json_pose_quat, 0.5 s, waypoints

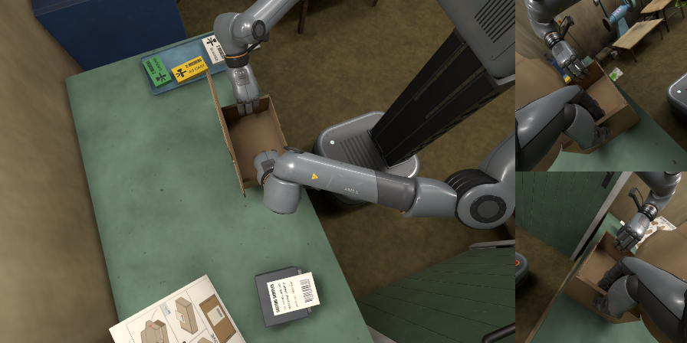R 563 -140 867, 0 0 -100, 13 99 0, 5, tips 17 35 123, 24 55 125, 6 57 125, -14 60 121. L 583 84 867, -1 0 -100, 6 100 0, 5, tips 17 -33 123, 24 -54 125, 6 -55 125, -13 -56 121. Base. Camera 698 296 1657, -10 -28 -96, -93 36 -1
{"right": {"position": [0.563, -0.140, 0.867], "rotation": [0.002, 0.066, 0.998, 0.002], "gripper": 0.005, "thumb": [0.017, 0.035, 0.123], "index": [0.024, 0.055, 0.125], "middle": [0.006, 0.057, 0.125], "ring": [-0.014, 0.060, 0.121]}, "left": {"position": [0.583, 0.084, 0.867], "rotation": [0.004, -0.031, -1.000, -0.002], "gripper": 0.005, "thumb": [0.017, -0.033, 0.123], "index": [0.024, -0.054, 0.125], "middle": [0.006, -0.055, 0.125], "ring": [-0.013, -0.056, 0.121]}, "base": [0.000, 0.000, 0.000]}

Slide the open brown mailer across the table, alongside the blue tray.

{"right": {"position": [0.600, -0.153, 0.867], "rotation": [0.000, 0.028, 1.000, 0.003], "gripper": 0.000, "thumb": [0.019, 0.050, 0.118], "index": [0.023, 0.044, 0.122], "middle": [0.006, 0.051, 0.123]}, "left": {"position": [0.603, 0.073, 0.866], "rotation": [0.006, 0.009, -1.000, -0.002], "gripper": 0.000, "thumb": [0.018, -0.044, 0.119], "index": [0.023, -0.044, 0.121], "middle": [0.006, -0.049, 0.122]}}
